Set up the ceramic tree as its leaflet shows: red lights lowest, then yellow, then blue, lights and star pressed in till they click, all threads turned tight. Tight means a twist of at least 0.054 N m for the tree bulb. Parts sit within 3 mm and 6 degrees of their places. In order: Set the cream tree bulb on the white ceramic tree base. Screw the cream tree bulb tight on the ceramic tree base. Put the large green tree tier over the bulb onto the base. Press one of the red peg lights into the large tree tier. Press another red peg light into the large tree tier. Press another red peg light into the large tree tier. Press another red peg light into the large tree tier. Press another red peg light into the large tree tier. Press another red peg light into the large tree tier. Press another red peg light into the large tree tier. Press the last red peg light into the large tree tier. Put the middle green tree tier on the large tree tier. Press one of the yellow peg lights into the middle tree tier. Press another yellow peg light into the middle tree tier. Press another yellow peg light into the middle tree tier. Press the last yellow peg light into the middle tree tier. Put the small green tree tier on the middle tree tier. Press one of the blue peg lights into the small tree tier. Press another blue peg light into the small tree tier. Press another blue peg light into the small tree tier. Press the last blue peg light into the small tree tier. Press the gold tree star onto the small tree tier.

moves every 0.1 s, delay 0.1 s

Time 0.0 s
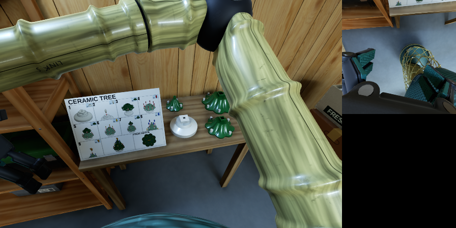C543 R413588291500600500599500483112e523522339 E509543

hold
R500498500
R500494500e500494500
R500488500e500487500
R500483499e500482500
R500478499e500480500
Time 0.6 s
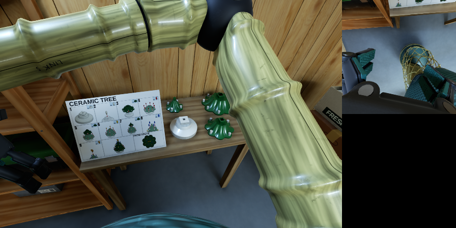C543 R413588291500600500599500483112e523523339 E509543

R500473500e500477499
R500474500e500477499
R500478500e500479500
R500481500e500480500
R500482500e500480500
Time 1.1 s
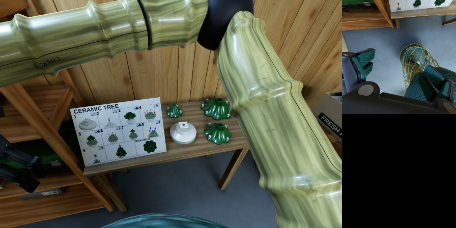C543 R413586291500600500599500483112e523523339 E509543

R500481500e500480500
R500479500e500480500
R500480500e500481500
R500481500e500481500
R500481500e500481500
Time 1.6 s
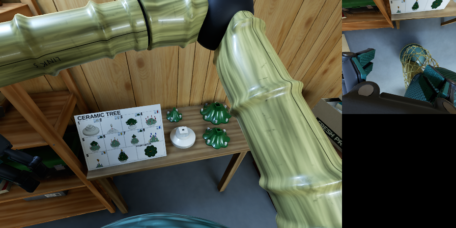C543 R413586291500600500599500483112e523522339 E509543

R500482500e500481500
R500481500e500481500
R500480500e500481500
R500481500e500481500
R500482499e500481500
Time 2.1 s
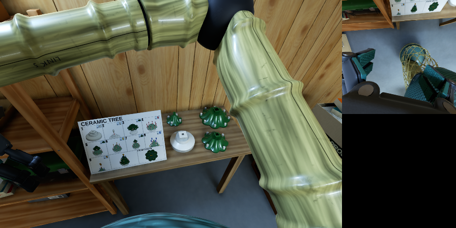C543 R413586291500600500599500483112e523522339 E509543

R500483499e499482501
R500487500e499483501
R500493500e500489501
hold
R500499500
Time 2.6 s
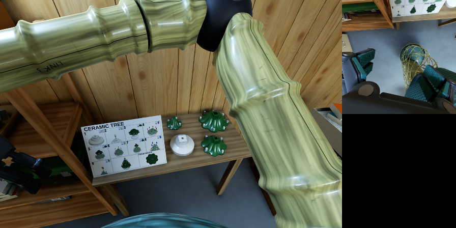C543 R413589291500600500599500483112e523522339 E509543

hold
hold
hold
B500500503
B501500512
B503500526
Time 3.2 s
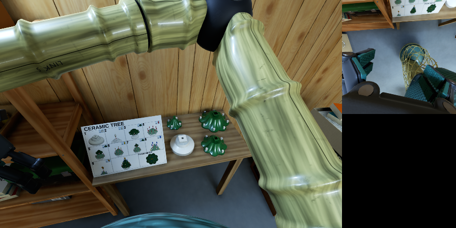C543 R413588291500600500599500483112e523522339 E509543

B505500540
R498500500 B506500552
B507500562
B508500568
R500500499 B509501572
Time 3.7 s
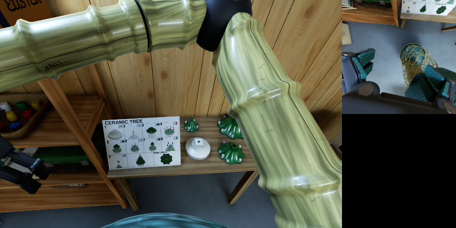C543 R413588291500600500599500483112e523522339 E509543

B509501572
B508501568
B507500563
B506500555
B505500544
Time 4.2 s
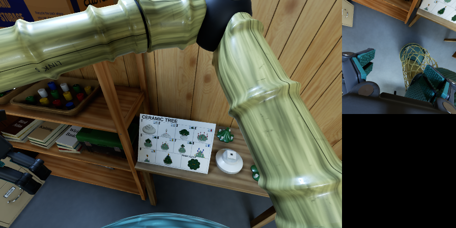C543 R413588291500600500599500483112e523522339 E509543

B504500530
B502500515
R501499501
R501499500
hold
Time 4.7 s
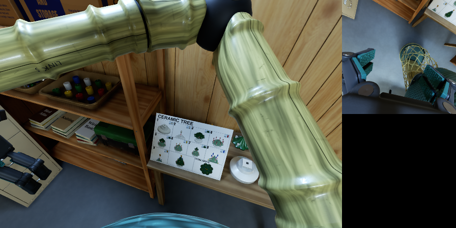C543 R413588291500600500599500483112e523522339 E509543

hold
hold
hold
hold
E490502
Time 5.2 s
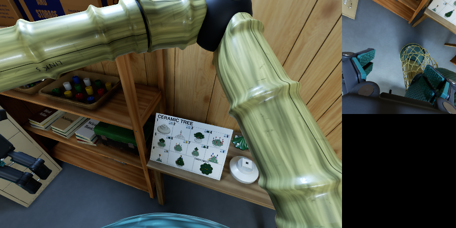C543 R413588291500600500599500483112e523522339 E509543

E465508
E434515
E411520
E407521
E425517
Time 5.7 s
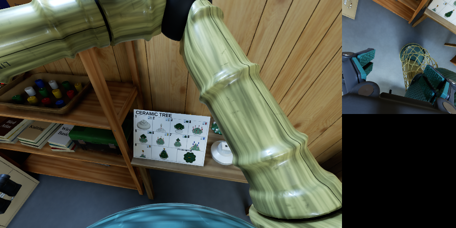C546 R402587271500600500600500505112e498521342 E496546

hold
hold
hold
hold
hold
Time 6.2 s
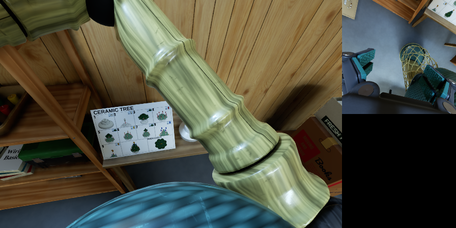C549 R395586245500600500595500531112e470520339 E481549

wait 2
R505504510
R510508522
R516511534500501500500
R520514541
R522516544
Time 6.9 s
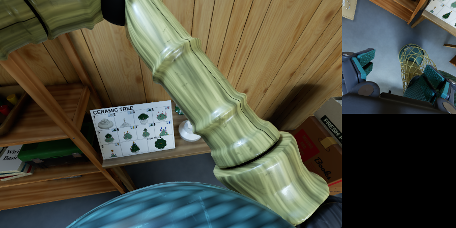C549 R399589254499600500595500531112e476522346 E481549

R522516545500501499500
R522516546
R521517547500501500500
R521517547501501500500
R522516546501501499500
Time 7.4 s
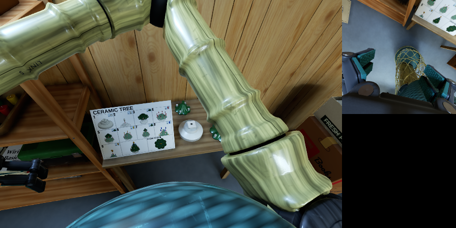C549 R411599279499600500596501529112e497530363 E481549

R522516546
R521517546500501500500
R520517547500502500500
R520516547
R519516547501502500500
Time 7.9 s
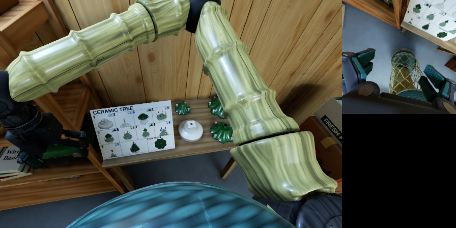C550 R423608305499600499596501527112e520538374 E481549

R517517548e538517511
R516517549501502499500e536518510
R515517548
R515517549501501500500
R515516548501502500500
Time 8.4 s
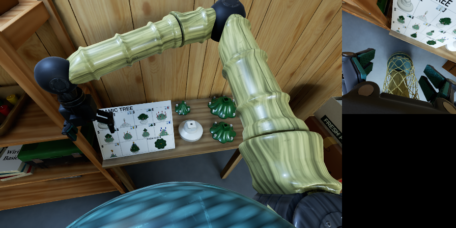C550 R433618331500600500597500524112e541548380 E481549

R515516548
R514517548500502500500e529517503
R514517549
R515517549501502500500
R515516549
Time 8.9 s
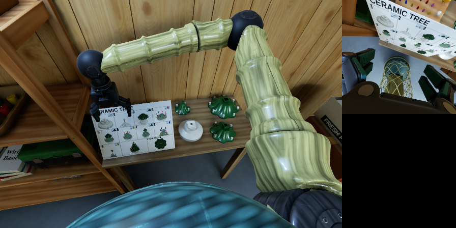C550 R441627358500600499598500522112e558556382 E481549

R514517548501502500500
R514517548
R514517548501501500500e515514500
R515517549501502500500
R514517548
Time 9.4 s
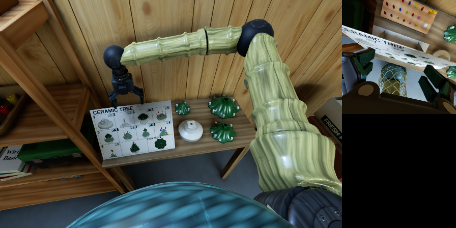C550 R450636385500600500598500519112e569562382 E481549

R513515545501501500500
R511513539501501500500
R508510529
R505507520501501500500
R502503510
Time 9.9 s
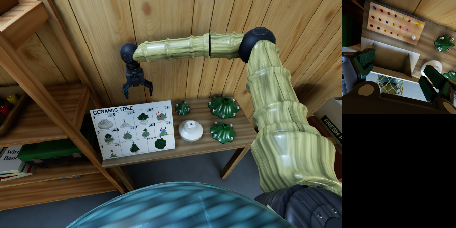C550 R457645408500600499599500517112e572567381 E481549

hold
hold
hold
hold
hold
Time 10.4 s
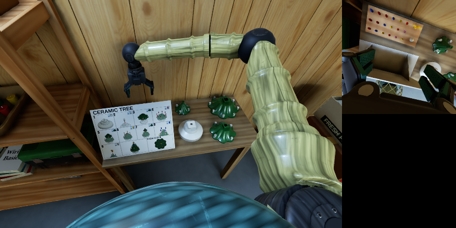C550 R458646411500600500599500516112e572568381 E481549

R498499499
hold
hold
hold
R499504501500504500460
R497508503500508500460
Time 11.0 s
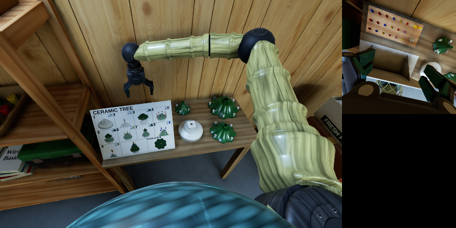C550 R458645410500600500599500516112e572568382 E481549

R494513506500512500460e493511502
R493516508500515500460
R493519508500517500460
R493519508500518501466
R492520508500518501500
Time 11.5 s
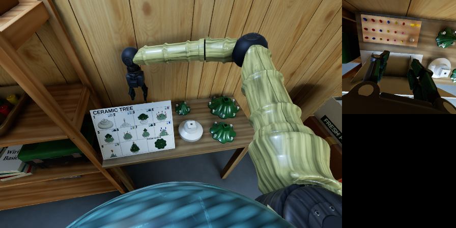C550 R455653414500600500600500492045e568572382 E481549

R492520509500518500500
R492519509501518500500
R492519509501518500500
R493520508500518500500
R493520509500518500500
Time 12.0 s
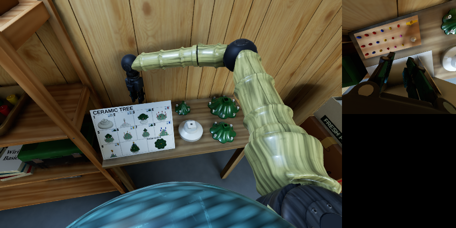C550 R450664419500600500591500458032e561578383 E481549

R492520509501518500500
R492520508501518500500
R492519509500518500500
R492519509500518501500e489516500
R492520509501518501500
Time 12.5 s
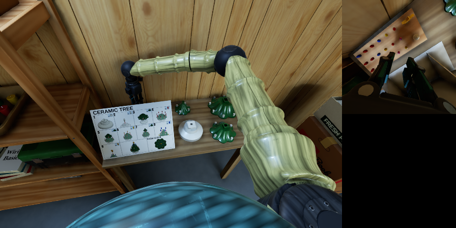C549 R446675424500600500571499430032e554584384 E481549

R493520508501518500500
R492518509500518500500
R492520508500518500500
R493520509501518500500
R493518509501517500500
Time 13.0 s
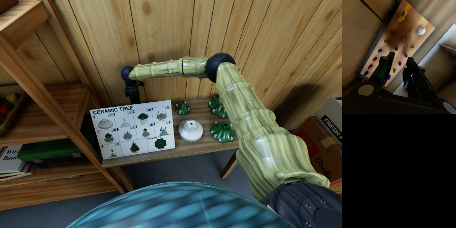C549 R443686429500600499542499409032e547591384 E481549

R494517507500516500500
R494514505500513500500
R495509504501509500500
R498506503501506500500
hold
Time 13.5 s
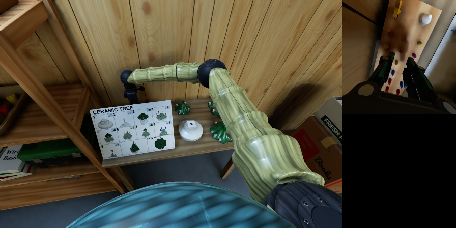C550 R439694433500600500517500401032e540596383 E481549

hold
hold
R499510500
R499520500
R499523499
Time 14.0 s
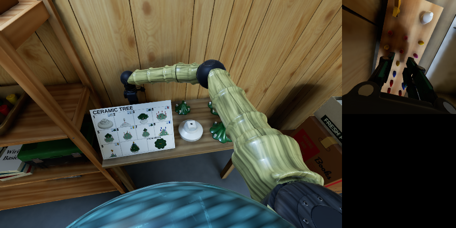C549 R439696434500600500514500401032e539597383 E481549

R499517500
R500512499
R500508499
R500506500
R500506500500500501500
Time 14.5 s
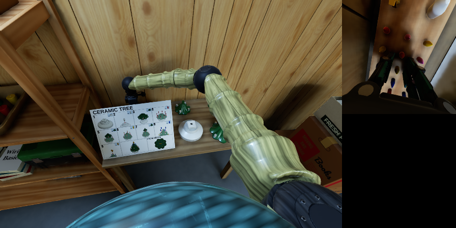C549 R439705433500600500515500401032e537602381 E481549

hold
R500505500
hold
hold
R500505499
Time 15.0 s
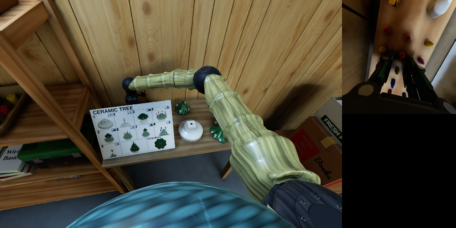C549 R439706433500600500515500401032e537603382 E481549

R500506498
R501506496
R501506495
R501506494
R501505494
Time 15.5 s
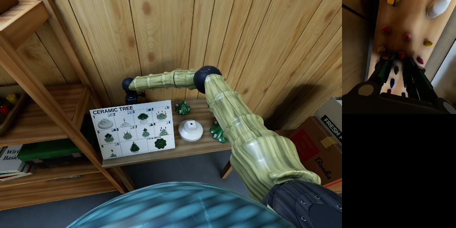C549 R439706433500600501515501401032e537602382 E481549

R501505495
hold
hold
R501507498
R501508498
R501509497
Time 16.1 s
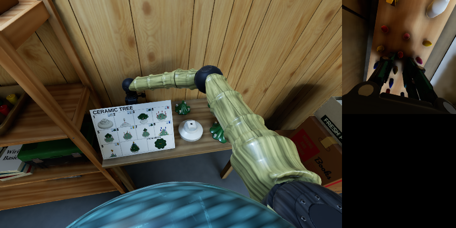C549 R439706432500600501515501401032e538602382 E481549

R501509496
R501509494
R501509493499500500497
R502509491499500500508
R502509490
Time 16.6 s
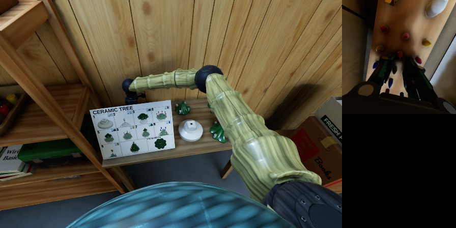C549 R439706431500600502515502401032e538602382 E481549

R502509491
R502509492
R502509492
R502509491
R502509494e504510498
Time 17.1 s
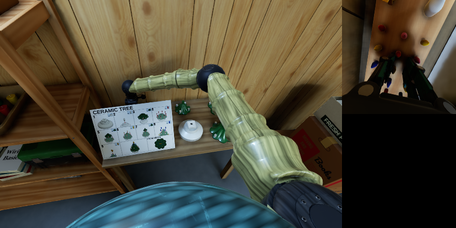C549 R439706427500600502515502401031e540601382 E481549

R502509495e504510498
Re501506499
hold
hold
R501505498
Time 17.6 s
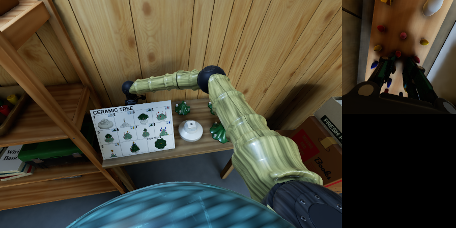C549 R440706427500600502515502401031e541602382 E481549

R501502501
R500499503
R500495505
R499486504
R500478502500500500514
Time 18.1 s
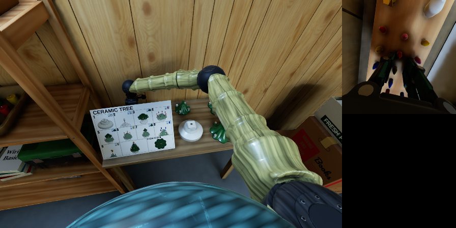C550 R440706428500600500515500401031e541602382 E481549

R508474501500496500500
R518475501500492500500
R530480501500488500500
R539488499499485500500
R542491499499483500500
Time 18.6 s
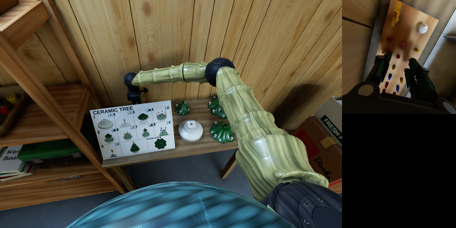C550 R447693428500600501526501403045e551594383 E481549

R541491499499483500500
R537492499500484500500
R532494499500487500500e531496496
R523496499499490499500e523499496
R515497499499494499500
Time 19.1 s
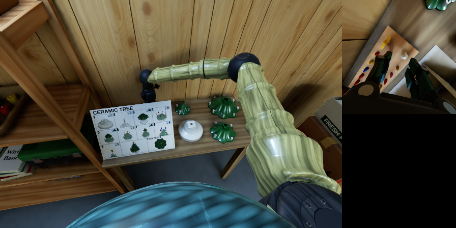C550 R468689428499600501553501415045e571589382 E481549

R507498499500497499500
hold
hold
hold
hold
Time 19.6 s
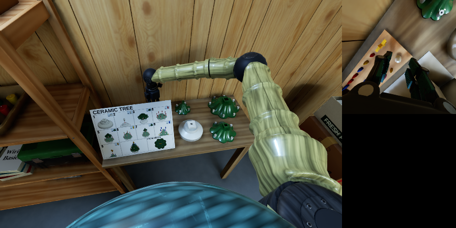C549 R472687427500600500558500419045e575588381 E481549

hold
R497508498
R494516496
R494522497
R497522499
R499522499
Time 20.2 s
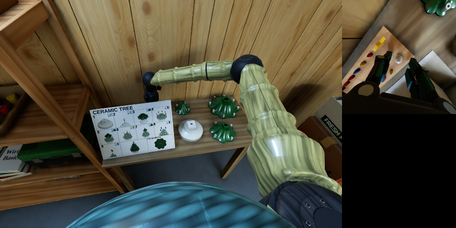C550 R470694427500600500558500418045e572591381 E481549

R499520499
R499517499
R500513500
R501508500
hold
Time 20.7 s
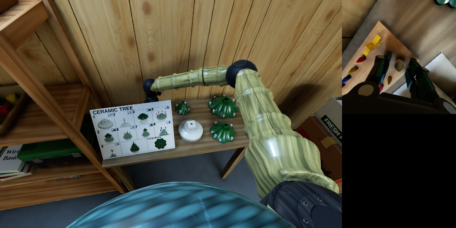C550 R470704426500600500558500418045e570596381 E481549

hold
R499499499500500500468
hold
hold
hold
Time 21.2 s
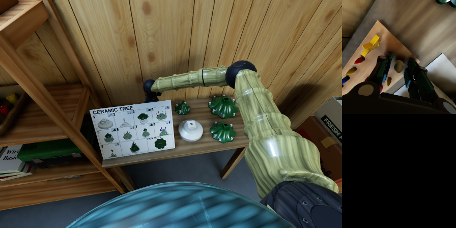C550 R470705426500600500558500418029e570597381 E481549

hold
hold
R500500500500500500492
hold
hold
hold
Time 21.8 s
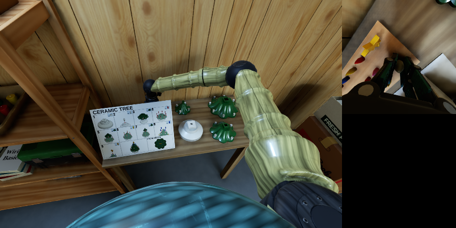C550 R470705426500600500558500418018e569597381 E481549

hold
R500489500
R503478501500499500500
R512473503500494500500
R523474505499488500500e525489496
R534476508499484500500
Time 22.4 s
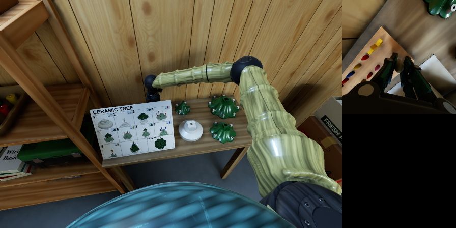C549 R474696427500600500563500422018e573592381 E481549

R541481509500483500500
R545485507500483500500
R546486503500484500500
R546488496499484499500
R545490488499483499500
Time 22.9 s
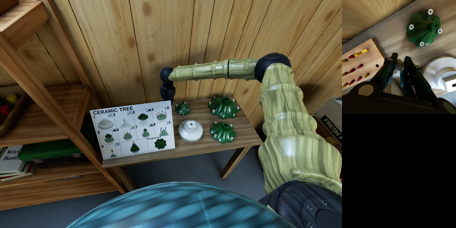C550 R497687430499600500584501446018e593586376 E481549

R542492480500483500500e543495481
R539494473500484500500e543496479
R537494468500484499500e540496478
R535494466499484499500
R531496468499485500500
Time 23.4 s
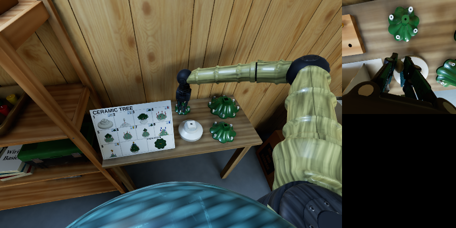C550 R520683416500600501597500475018e617583365 E481549

R527498472499487500500
R520497479499491500500
R513498486499494499500
R505499493500497499500
hold
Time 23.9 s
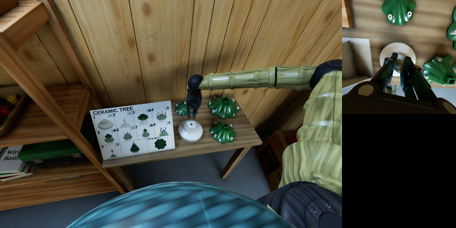C550 R531682405500600500600500494018e631581355 E481549

hold
hold
R500500497500497500500
R500501494500494500500
R500502492500493500500
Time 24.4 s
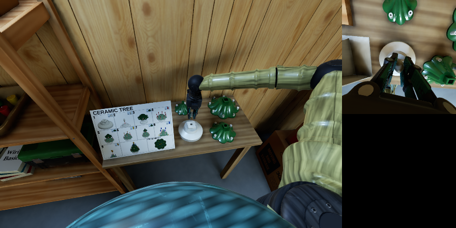C550 R531682404500600500600500497018e631581355 E481549

R500502492500493500500
R500502493500493500500
R500502493500493500500
R500502492500494500500
R500502492500493500500
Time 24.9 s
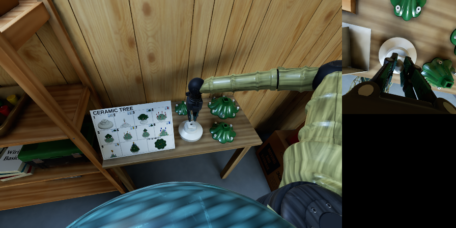C550 R531684400500600500599500510018e632581354 E481549

R500502493500493500500e504503497
R500502493500494500500e502504498
R500503494500495500500e502504498
R500504496500496500500e501503499
R500507497e499501501
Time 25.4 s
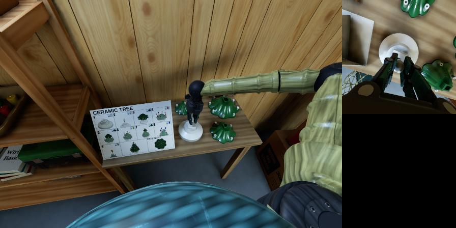C550 R532685396500600500598500522018e634582352 E481549

R499508499e499503501
R499506500e499503501
R500505499
R500505499
R499504500
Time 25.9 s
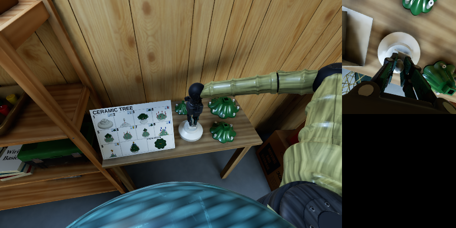C550 R532688396500600500597500523018e633583353 E481549

R499503500
R500501500
hold
hold
R500501500500514500500
R500501500500529500500
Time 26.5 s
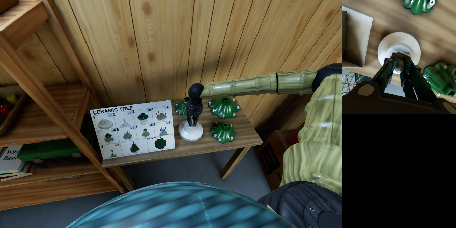C549 R532689396500600500598500520018e633583353 E481549

R500501500500540500500
R500501500500547500500e500506499
R500501500500550500500
R500501500500550500500
R500501500500550500500e500506499
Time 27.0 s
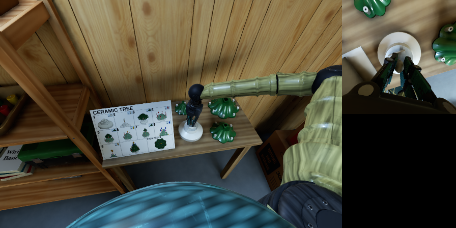C549 R532689396500600500581501442018e634585353 E481549

R500501500499550500500
R501501500499550500500
R501501500500550500500e502505498
R501501500500550499500
R501501500499550500500
